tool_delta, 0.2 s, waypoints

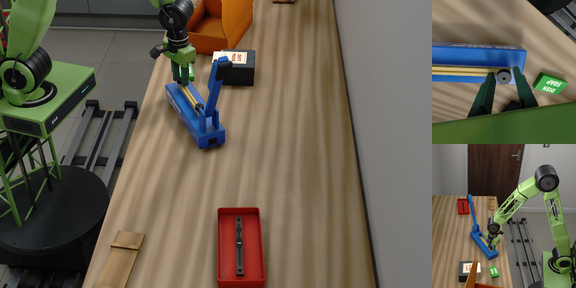R -128 1013 1584, 0 100 0, -65 0 76, 35. Base. Camera 1088, -1 62 78, 100 2 0

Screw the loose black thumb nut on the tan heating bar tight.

R500500500500499459500 B500500500
